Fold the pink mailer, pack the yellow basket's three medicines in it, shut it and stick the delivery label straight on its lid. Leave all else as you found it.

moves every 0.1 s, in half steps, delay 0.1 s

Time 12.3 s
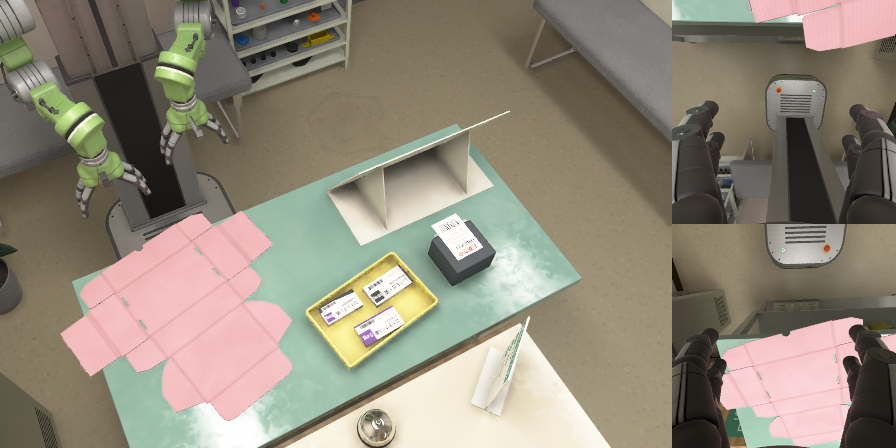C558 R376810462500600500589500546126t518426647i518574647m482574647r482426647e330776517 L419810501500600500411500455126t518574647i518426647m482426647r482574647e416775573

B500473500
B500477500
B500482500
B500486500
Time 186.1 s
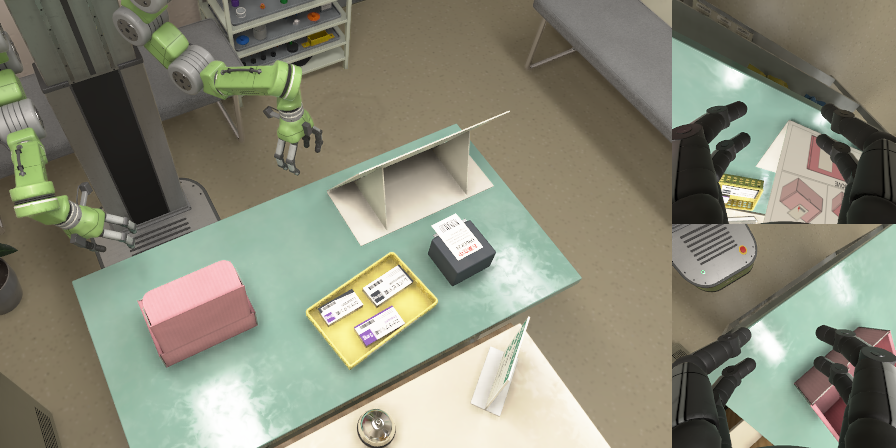C558 R381822441537591518593464493064t518460647i518540647m482541647r482460646e325785496 L488825507514599490558500582074t518545647i518455646m482455646r482544646e418792550

hold
hold
L497498501
B501501498
R499498502 B503505488
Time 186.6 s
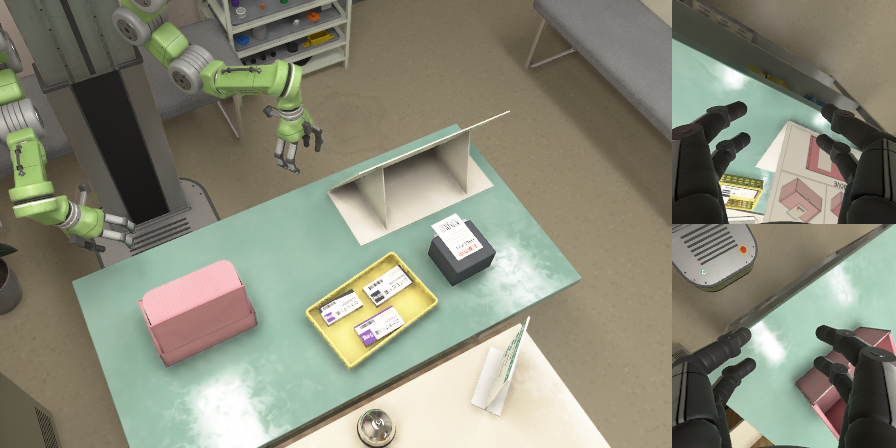C558 R381822441537591518593464493064t518460647i518540647m482541647r482460646e325785497 L488825506514599490558500582074t518545647i518455646m482455646r482544646e418792550

B507511473
B512517457
B517523445
B520527435
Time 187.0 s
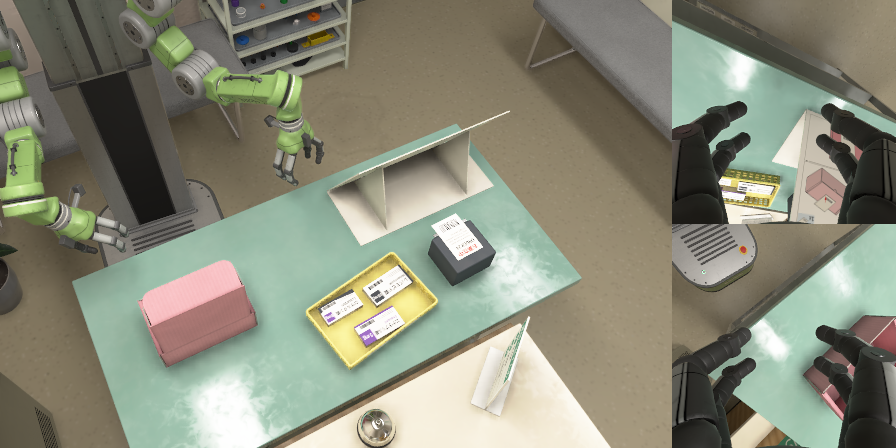C558 R376821438539591514591464483064t518460647i518540647m482541647r482460646e327785499 L489825491513598488566500575074t518545647i518455646m482455646r482544646e425792541

B522529428
B522529426
B521528428
B519526434
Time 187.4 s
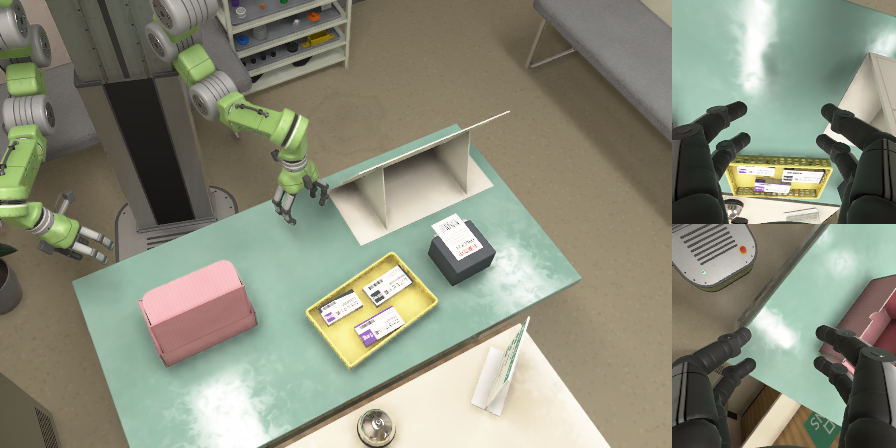C558 R367822431540591506586464464064t518460647i518540647m482541647r482460646e331785502 L489825460510599486581500559074t518545647i518455646m482455646r482544646e436792523

B517523443
B513518456
B509512471
B504505487
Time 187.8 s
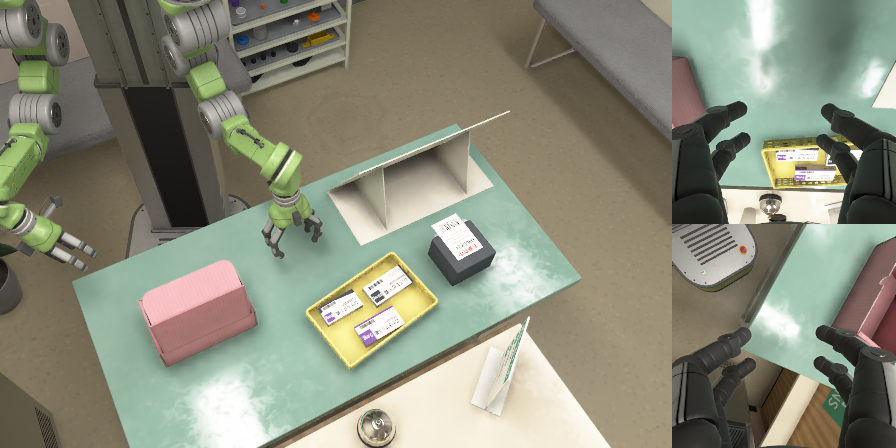C558 R360822429541591500580464452064t518460647i518540647m482541647r482460646e334785504 L485825440508599485588500548074t518545647i518455646m482455646r482544646e441792510

hold
hold
hold
hold
